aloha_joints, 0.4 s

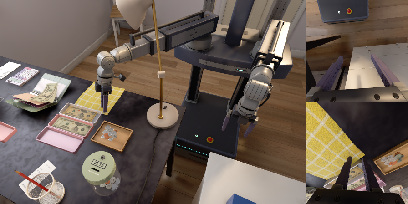R joints 34 58 78 5 -73 8, 565 -491 782, 29 -9 -95, 66 74 13, 29. L joints -9 2 23 0 -90 9, 469 100 770, 0 0 -100, 0 100 0, 80. Torso joints 519. Camera 1011 -41 1443, -62 -27 -73, -38 93 -2
[-0.164, 0.002, 0.023, -0.001, -1.571, 0.164, 1.00, 0.590, 0.058, 0.078, 0.089, -1.268, 0.139, 0.36, 0.519]

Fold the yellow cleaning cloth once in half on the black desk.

[-0.163, 0.002, 0.023, -0.001, -1.571, 0.164, 1.00, 0.528, 0.087, 0.107, 0.005, -1.504, 0.218, 0.36, 0.519]
